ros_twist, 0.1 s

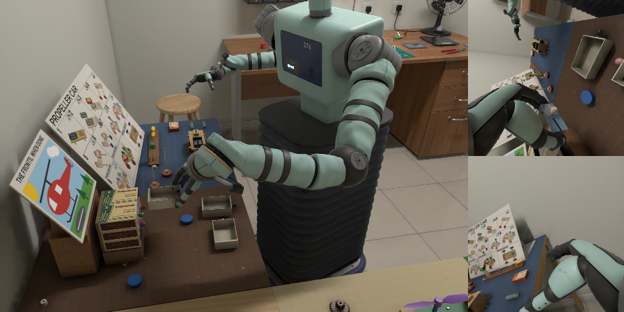R 244 -422 91, 55 78 -30, 80 -59 -5, 81, tips 13 -10 103, 18 89 104, 3 90 105. L 599 184 104, 52 -19 -83, 35 94 0, 47, tips 13 -9 105, 17 -68 106, 3 -69 105. Base. Camera 843 856 637, -43 -74 -52, -86 51 -1

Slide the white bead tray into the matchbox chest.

right_twist: {linear: {x: 0.000, y: 0.000, z: 0.000}, angular: {x: 0.00, y: 0.00, z: 0.00}}
right_gripper: {position: 0.081}
right_thumb: {thumb_x: 0.000, thumb_y: 0.000, thumb_z: 0.000}
right_index: {index_x: 0.000, index_y: 0.000, index_z: 0.000}
right_middle: {middle_x: 0.000, middle_y: 0.000, middle_z: 0.000}
left_twist: {linear: {x: 0.018, y: -0.019, z: -0.002}, angular: {x: 0.00, y: 0.00, z: 0.00}}
left_gripper: {position: 0.032}
left_thumb: {thumb_x: 0.000, thumb_y: 0.000, thumb_z: 0.000}
left_index: {index_x: 0.000, index_y: 0.000, index_z: 0.000}
left_middle: {middle_x: 0.000, middle_y: 0.000, middle_z: 0.000}
cmd_vel: {linear: {x: 0.000, y: 0.000}, angular: {z: 0.00}}
